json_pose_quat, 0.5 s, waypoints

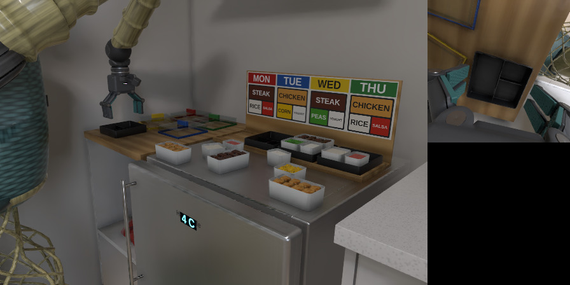R 491 289 67, 0 0 -100, -98 -19 0, 112. Base. Camera 77 -925 315, 53 80 -27, 83 -56 -1
{"arm": {"position": [0.491, 0.289, 0.067], "rotation": [0.000, 0.771, -0.637, 0.001], "gripper": 0.112}, "base": [0.000, 0.000, 0.000]}

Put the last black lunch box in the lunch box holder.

{"arm": {"position": [0.490, 0.291, 0.066], "rotation": [-0.004, 0.774, -0.633, 0.001]}}
